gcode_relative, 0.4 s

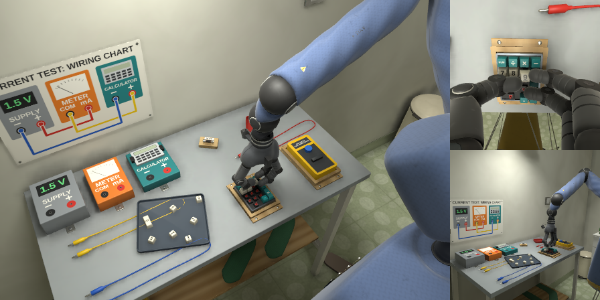R 535 51 53, 1 1 -100, 7 -100 -1, 5, tips 0 -16 159, 15 15 161, -15 9 159. Camera -62 420 954, 62 -28 -74, -40 -92 1

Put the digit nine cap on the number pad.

G91 G1 X0.2 Y0.5 Z-6.9 A0.0 B0.0 C0.0 S0.0
